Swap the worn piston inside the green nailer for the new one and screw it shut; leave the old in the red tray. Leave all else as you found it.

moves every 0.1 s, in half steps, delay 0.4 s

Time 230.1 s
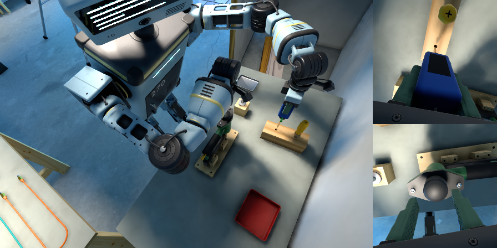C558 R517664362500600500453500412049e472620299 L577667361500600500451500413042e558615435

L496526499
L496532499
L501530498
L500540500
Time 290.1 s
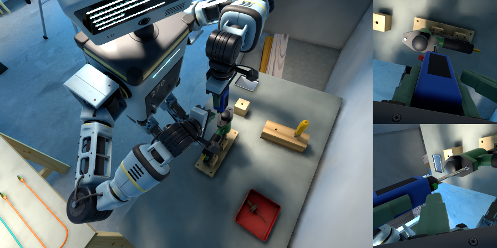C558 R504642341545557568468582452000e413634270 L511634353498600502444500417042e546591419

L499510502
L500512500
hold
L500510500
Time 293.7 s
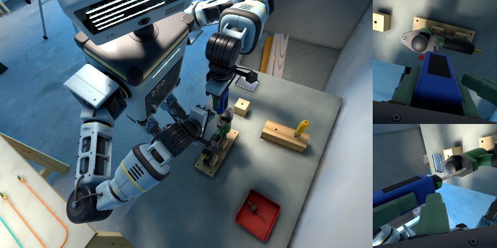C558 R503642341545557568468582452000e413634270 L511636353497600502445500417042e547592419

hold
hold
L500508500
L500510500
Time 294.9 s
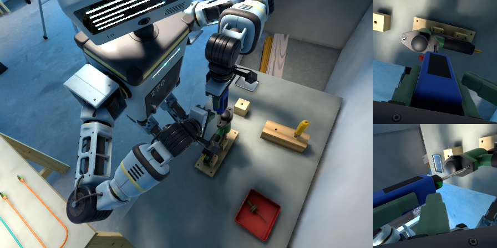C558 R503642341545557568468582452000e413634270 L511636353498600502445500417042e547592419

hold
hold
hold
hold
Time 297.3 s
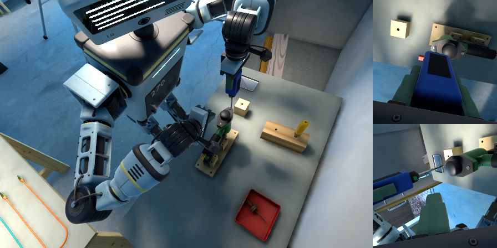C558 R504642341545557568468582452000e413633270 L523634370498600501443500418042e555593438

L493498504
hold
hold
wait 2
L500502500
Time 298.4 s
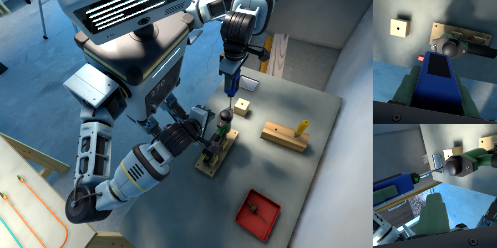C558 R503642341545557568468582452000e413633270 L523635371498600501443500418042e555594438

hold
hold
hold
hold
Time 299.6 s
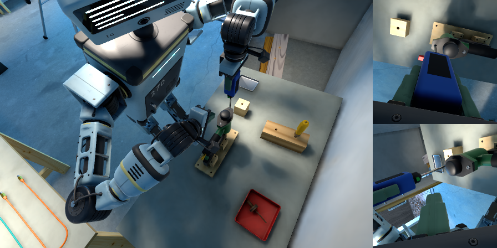C558 R503642341545557568468582452000e413633270 L523635371498600502443500418042e555594438

hold
hold
hold
hold
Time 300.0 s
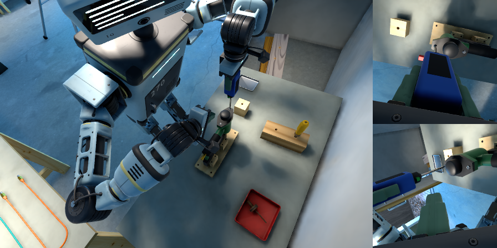C558 R503642341545557568468582452000e413633270 L523635371498600501443500418042e555594438

hold
hold
hold
hold
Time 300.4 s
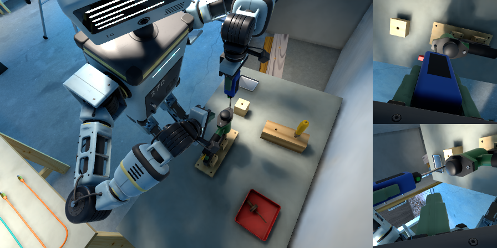C558 R503642341545557568468582452000e413633270 L523635371498600501443500418042e555594438

L501510498
hold
hold
hold
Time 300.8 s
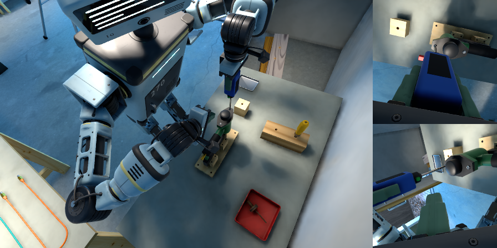C558 R503642341545557568468582452000e413633270 L523636371498600501443500418042e555594438

hold
hold
hold
hold
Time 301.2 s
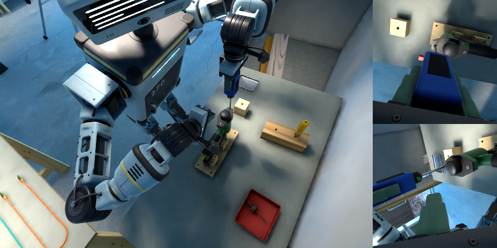C558 R503642341545557568468582452000e413633270 L522636371498600502443500418042e555594438

hold
hold
L502510501
hold
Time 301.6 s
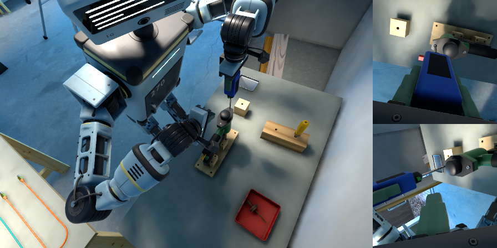C558 R503642341545557568468582452000e413633270 L522636371498600502443500418042e555594438

hold
hold
hold
hold
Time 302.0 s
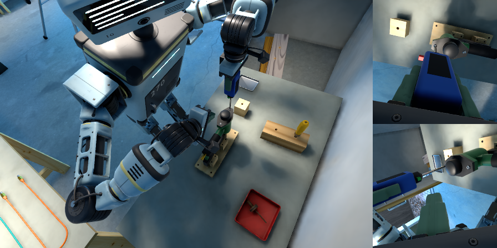C558 R503642341545557568468582452000e413633270 L523636371498600501443500418042e555595438

hold
hold
hold
hold
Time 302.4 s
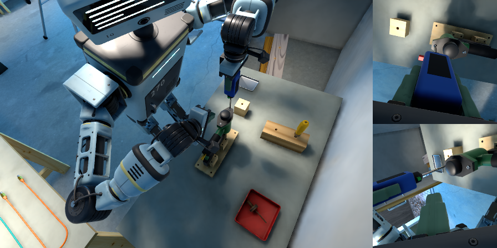C558 R503642341545557568468582452000e413633270 L523636371498600501443500418042e555595438

L501508498
hold
L500508500500502500500
hold
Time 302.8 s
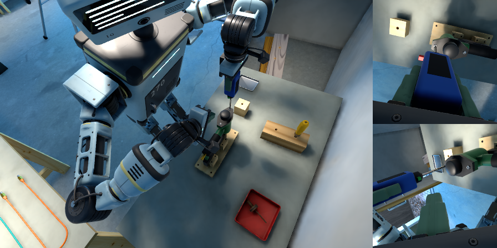C558 R503642341545557568468582452000e413633270 L523636371498600501444500417042e555595438

hold
hold
hold
L500510500
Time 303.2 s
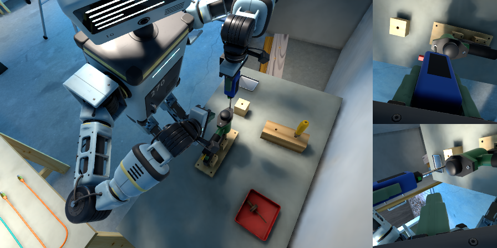C558 R503642341545557568468582452000e413633270 L523636371498600501445500417042e555595438

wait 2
L500492500
L501472498500500500500
L499452496500488500500
L493440494501470498500
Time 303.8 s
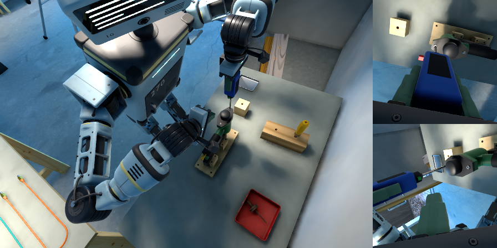C558 R503642341545557568468582452000e413633270 L523636371498600501444500417042e555595438

L490472491502452499500
L491490487500442500500
L494498486500438500500e490480497
L493498488500436500500e490478499
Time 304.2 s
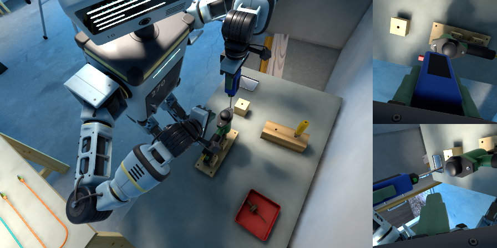C558 R504642341545557568468582452000e413633270 L523630370498600501450500413042e553590438

L491498489500436500500e488478497
L491498489500436500500e488478497
L491500487500436500500e487478494
L491496487500436500500
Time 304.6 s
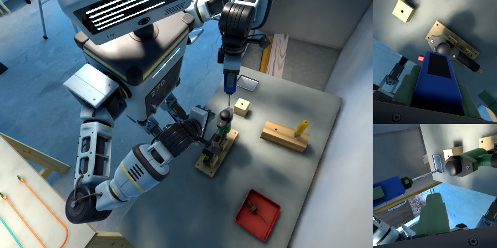C558 R504642341545557568468582452000e413633270 L521628368497600500492500400042e551586436

L493498488500436500500
L491496487500436500500
L491498489502438501500
L493498488500438500500
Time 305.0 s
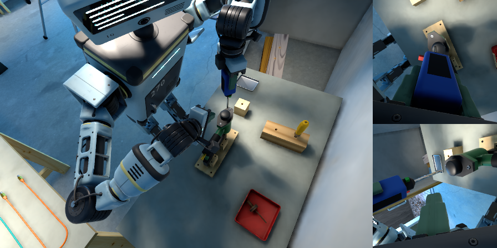C558 R503642341545557568468582452000e413633270 L518628365497600499545500411042e549581435

L493498488501436498500e481474495
L491498487501436498500e479472494
L491496489500438500500e481476493
L491496487500436500500e481478493
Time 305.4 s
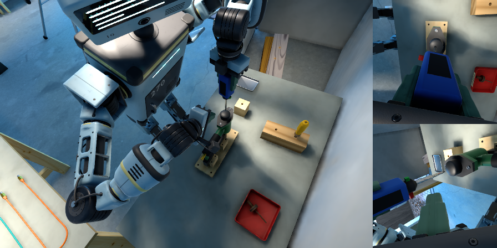C558 R503642341545557568468582452000e413633270 L517627362498600498582500442042e546578434

L493498488500436500500e479478492
L493500488500436500500e479478492
L491496489500438500500e477476492
L491496489500438500500e477478492
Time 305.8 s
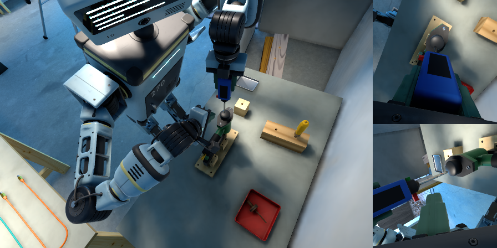C558 R503642341545557568468582452000e413633270 L515627360499600497598500481042e541572432

L492498490500436500500e475478491
L493498488500436500500e483488487
L492496490500440500500e492500483
L492498490500444500500
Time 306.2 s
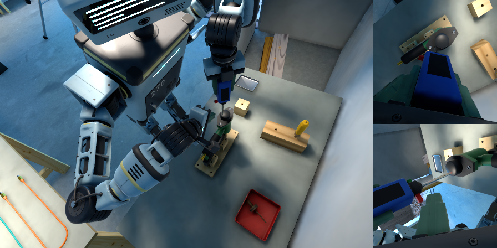C558 R503642341545557568468582452000e413633270 L513627357500600497596500528042e537567430

L494498492500454500500
L495498495500468500500e494498492
L497498497500484500500
hold
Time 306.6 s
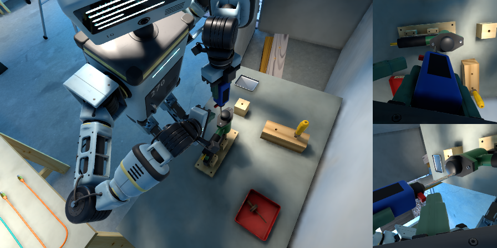C558 R503642341545557568468582452000e413633270 L512627354502600498572500569042e534566428

hold
hold
R504506509
R509510519
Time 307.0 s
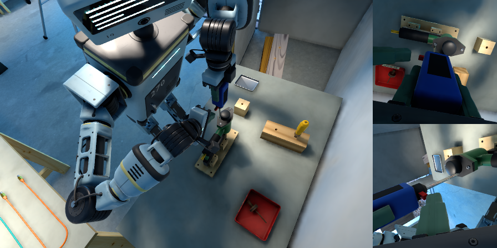C558 R503642341545557568468582452000e413633270 L511627353502600498557501582042e533565427

R513508522
R512502518
R508500510
hold
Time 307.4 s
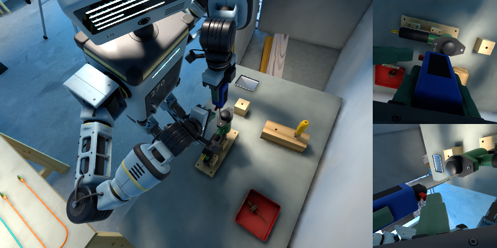C558 R504643343545557568468582452000e414634270 L511627353502600498557501582042e533565427

R494498492
R489494480
R487494478
R490494483
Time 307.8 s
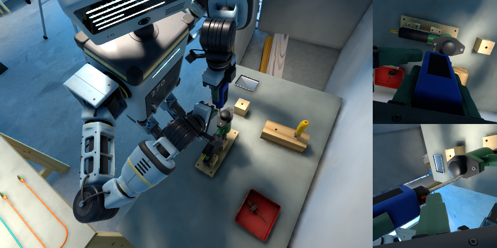C558 R506644346545557568468582452000e417634271 L511627353502600498557501582042e533565427

R494496490
hold
hold
R488500482500500500517 L508490500500510500500
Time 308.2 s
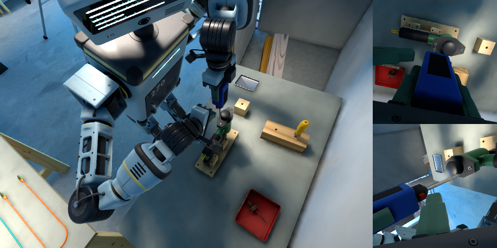C558 R504642342545557568468582452000e413634270 L511627353502600498557501582042e533565427

R475500462500500500540 L518486503500524500500
R463500444500500500540 L530496504500542500500
R458502435499500502540e429486501 L540512505500558500500
R463500444499500502531 L548520505500562500500
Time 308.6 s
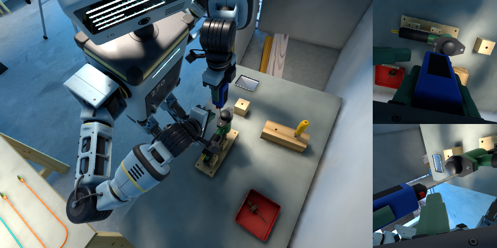C558 R502642339545557568468582452007e411633270 L512626354502600498562501579042e533566427

R473500462 L548522505500564500500
R487500480 L548522507502566501500
L548520507502566501500
L548522507500566500500
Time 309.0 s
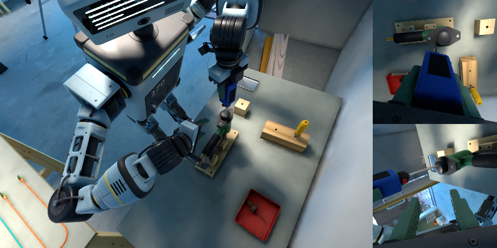C558 R493642326545557568468582452060e397631270 L521629354501600498589500546042e540572429

L548522507500564500500
L546520506500564500500e518528509
L546520506500566500500e518528511
L548522507500566500500e518530511
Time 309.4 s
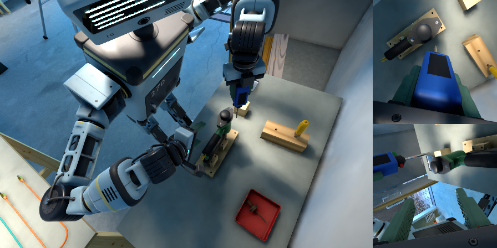C558 R492642325545558568468582452060e395631271 L530633356500600498600500504042e547581431

R500500500 L548520507500566500500e516528511
L548522507500566500500e515530504
L546518504500566500500e513526506
L546522504500564500500e511526507
